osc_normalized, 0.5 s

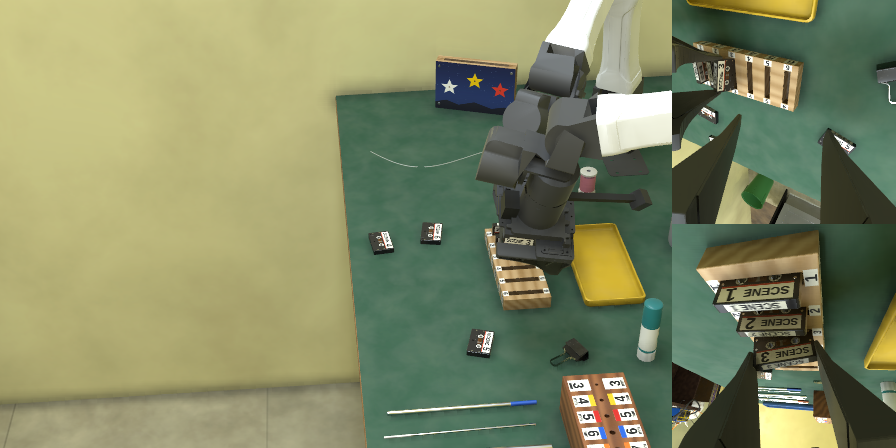R 294 18 51, 19 50 -84, -98 4 -20, 49. L 276 167 136, 10 -41 -91, 12 91 -39, 68. Camera 590 1396 1079, -1 -81 -58, -100 4 -4

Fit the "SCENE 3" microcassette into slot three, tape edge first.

[0.035, 0.042, -0.057, -0.304, 0.257, 0.027, -0.19, 0.000, 0.000, 0.000, 0.000, 0.000, 0.000, -0.81]
